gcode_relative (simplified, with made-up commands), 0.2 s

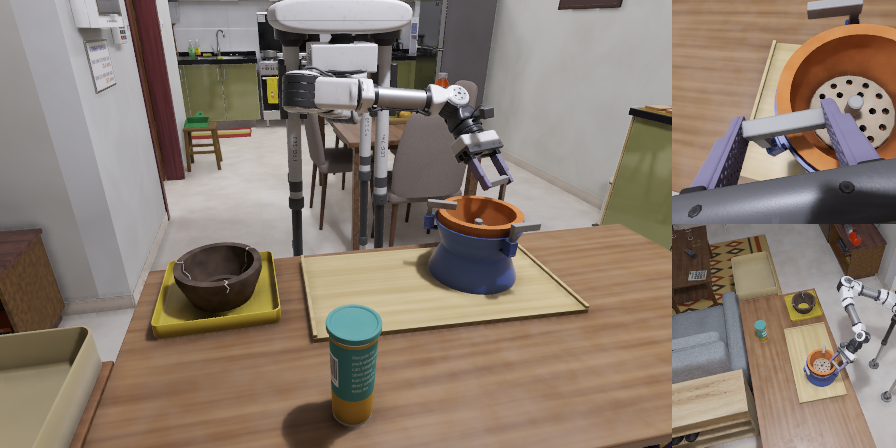R 715 275 205, 68 28 -67, 39 -92 1, 62. Camera 1551 -208 533, -89 12 -44, 14 99 0

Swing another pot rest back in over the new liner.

G91 G1 X2.8 Y1.2 Z-0.2 A-0.3 B0.5 C8.1 S52.2
